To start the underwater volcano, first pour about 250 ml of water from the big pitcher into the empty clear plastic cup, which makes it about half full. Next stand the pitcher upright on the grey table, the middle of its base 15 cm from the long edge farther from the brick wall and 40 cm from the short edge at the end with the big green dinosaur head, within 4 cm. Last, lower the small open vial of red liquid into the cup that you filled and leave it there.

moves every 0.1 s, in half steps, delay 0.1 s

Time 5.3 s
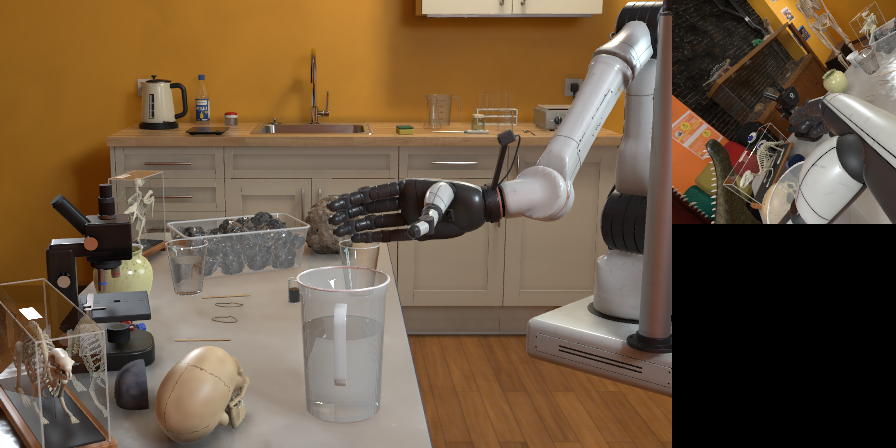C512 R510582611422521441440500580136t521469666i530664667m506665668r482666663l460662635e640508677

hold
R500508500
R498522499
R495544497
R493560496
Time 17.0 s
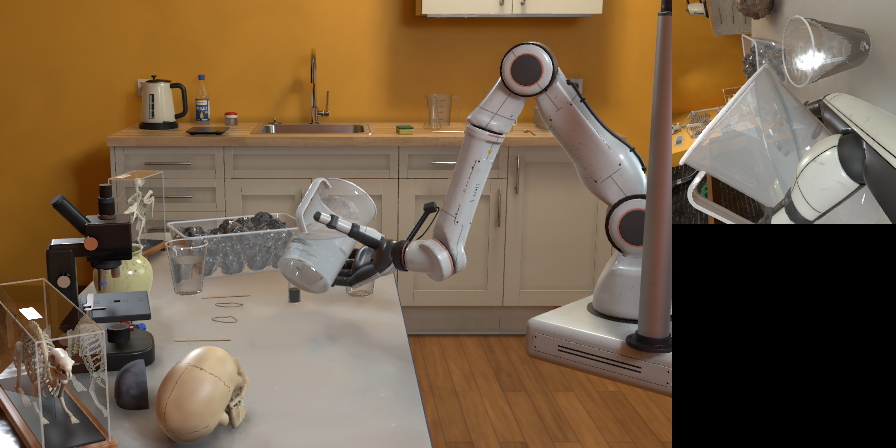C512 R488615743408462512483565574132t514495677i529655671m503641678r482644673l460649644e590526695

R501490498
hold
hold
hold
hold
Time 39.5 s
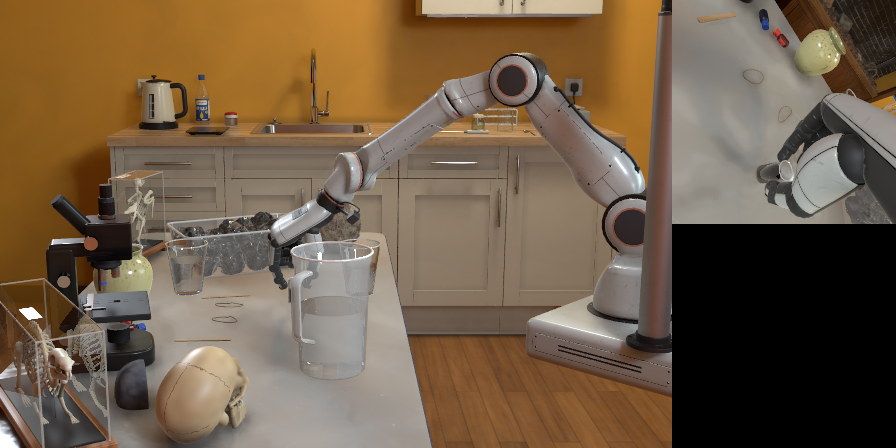C512 R474646757498597526400500491013t522541677i522588679m509561605r486557594l469556585e588531706

Rt500505500
Rt500503499i501494498r500500499l501500499
Rt501508498i502491497m500500496r500500496l501500497
Rt501512497i502488496l501501496
Rt501513497m500500495r500500496l501501496
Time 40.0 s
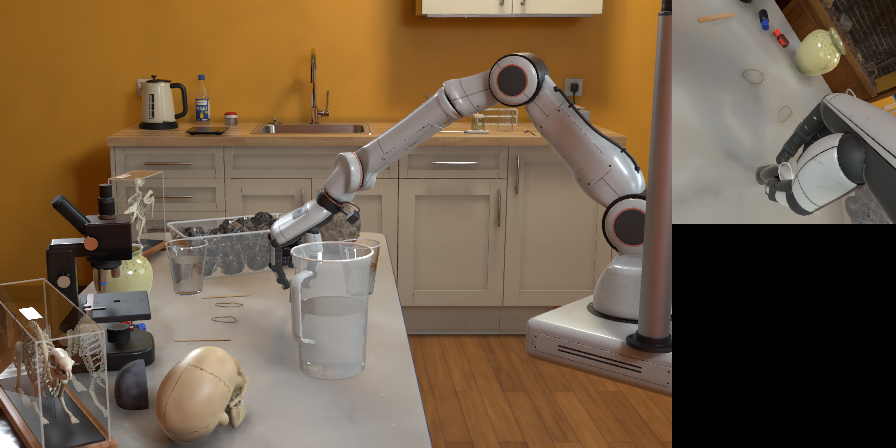C512 R474646757498597526400500491011t521541677i523585678m509562603r486557592l470556583e588531706

Rt501514497i501488497m500500495r500500496l501501496
Rr500500496
Rm500500496r500501496l500501497
Ri502488496m500500496r499501496l500501497
R503494499
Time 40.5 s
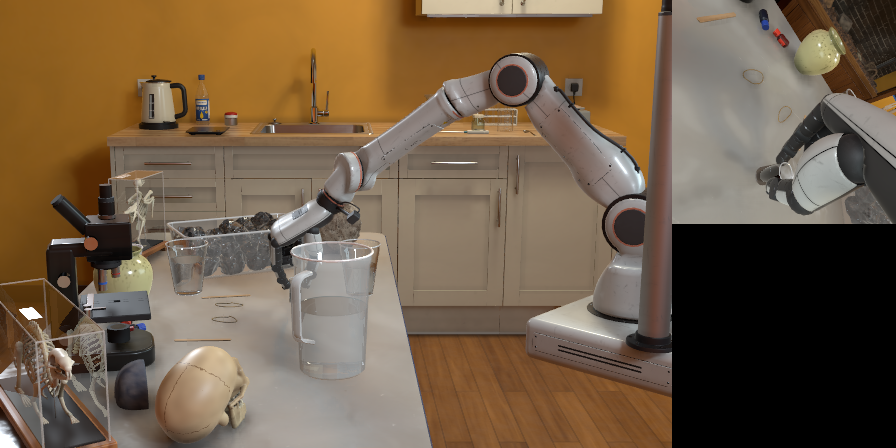C512 R474646757498597526400500491010t521542677i522585679m509562597r486558585l470558577e588531706

R503488499m500500496r499501496l500501497
R502476501m500500496l500501497
R502460501
R504446500m500501497r500502498
R509436501500502500500
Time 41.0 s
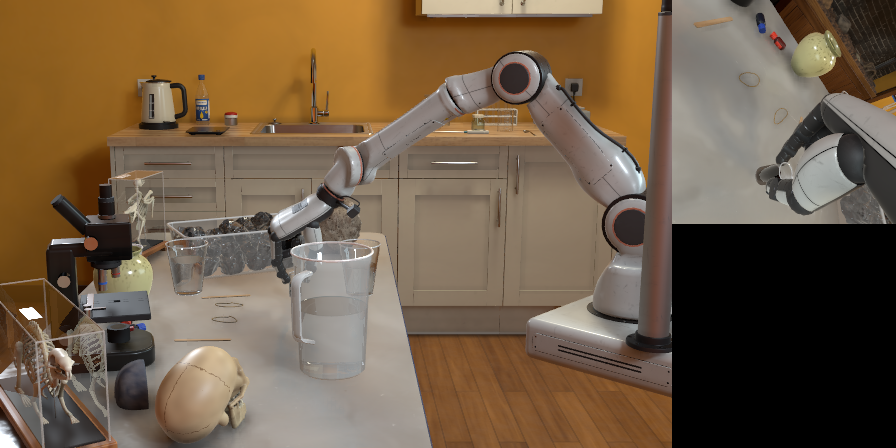C512 R474640757498596526400500491010t521542677i522585678m509563591r486559581l469559573e591529705

R509430504
R513424506498504499500
R519420507498504499500
R527418510500504500500t503513496r500501499
R538422515500506500500
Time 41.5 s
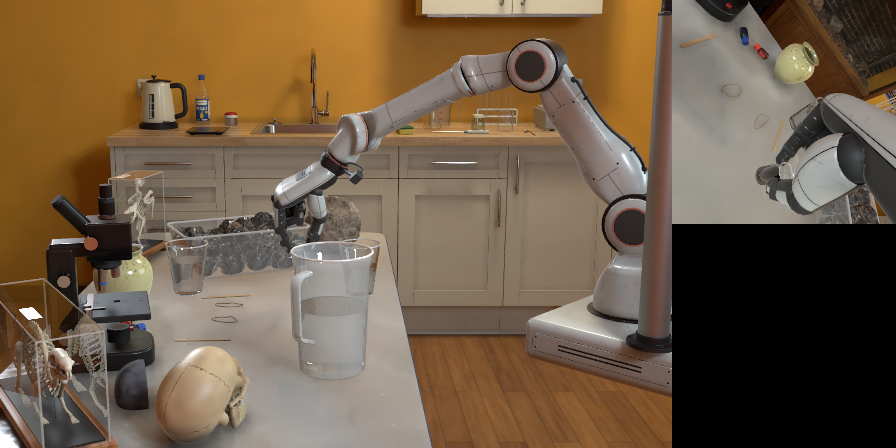C512 R478618758498597526400499494011t521542677i522585678m509564590r486560580l469559573e599522702

R554434520498510499500
R568450527499510497500
R576474530501510498500
R584490532501512498500
R582498531499510497500
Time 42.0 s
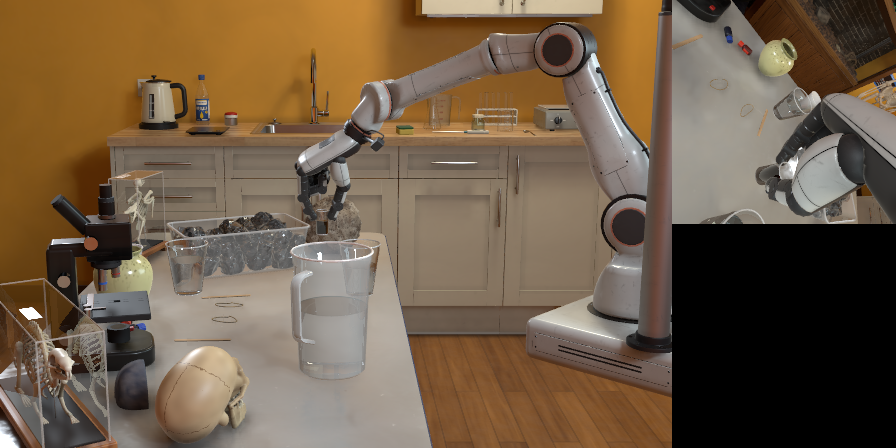C512 R496607765500596526400499504011t522542677i522585678m509564590r486561579l469559573e612515698

R578500531499510497500
R566502526499508497500
R550502518501506498500
R533502512501504498500
R522500507
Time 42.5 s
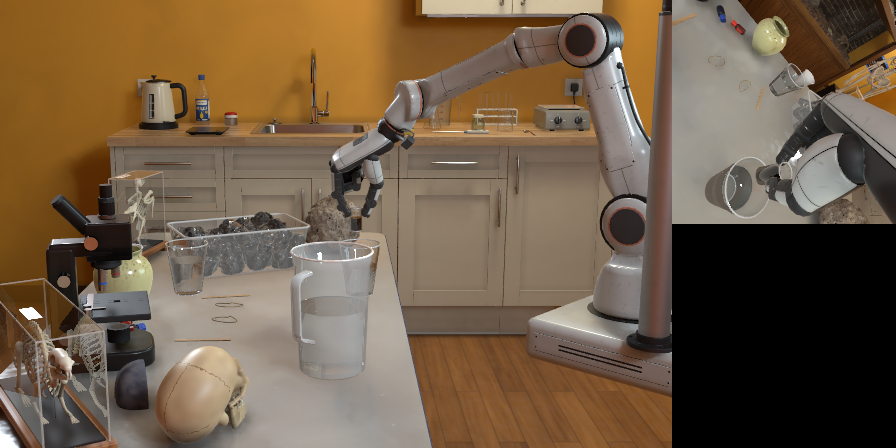C512 R511608771502597526400499510011t522542677i522585678m509564590r486561579l469559573e620512695

hold
hold
hold
hold
R502508501
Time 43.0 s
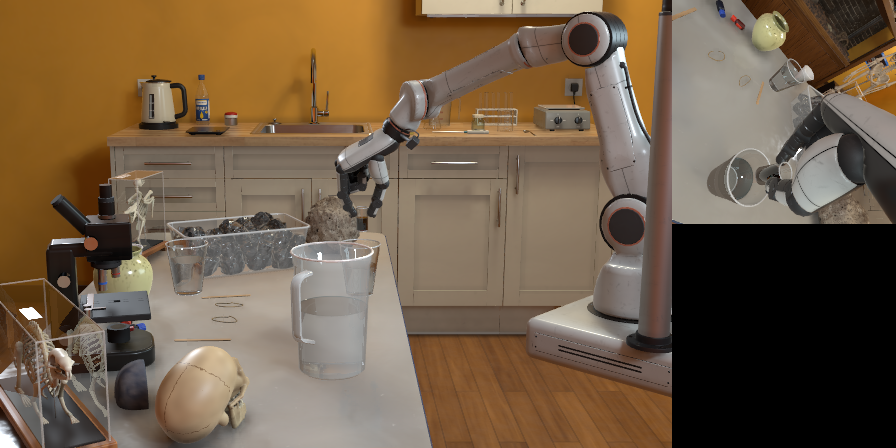C512 R512608772503596526401500510011t522542676i522585678m509564590r486561579l469559573e620512695

R502520501
R502534501
R500544500
R500546500
R500542500
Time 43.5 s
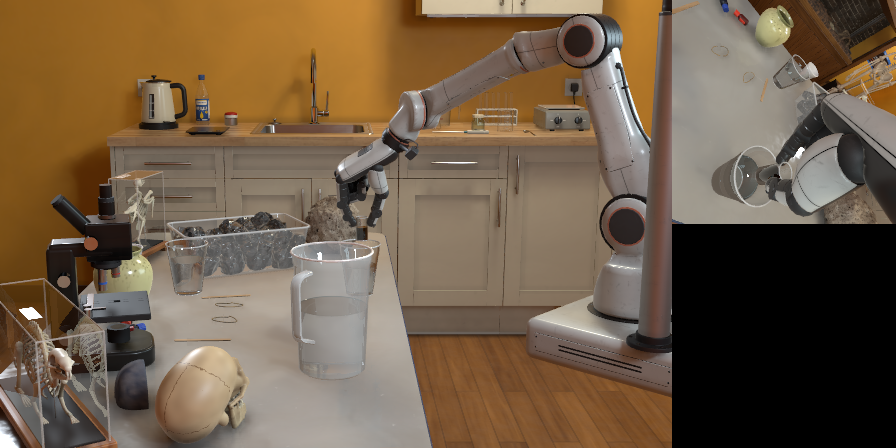C512 R512618772503596526401500510011t522542676i522585678m509564590r486561579l469559573e617514698

R503534499
R503528499
R503522499
R503518499
R503516499
